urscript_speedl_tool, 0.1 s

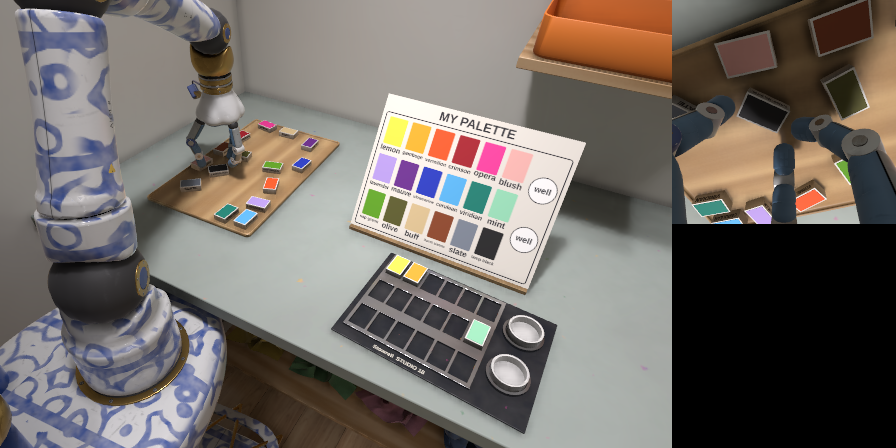R -208 498 801, 1 100 0, 96 -1 27, 39, tips 0 -51 148, 13 8 146, -13 8 147. Base. Camera 540, 2 64 77, 100 -4 0

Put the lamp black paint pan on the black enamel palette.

speedl(in_tool([0.000, 0.000, 0.000, 0.00, 0.00, 0.00]), a=5)
rq_move(185)
set_thumb([0.000, 0.000, 0.000])
set_index([0.000, 0.000, 0.000])
set_middle([0.000, 0.000, 0.000])
set_base([0.000, 0.000, 0.00])
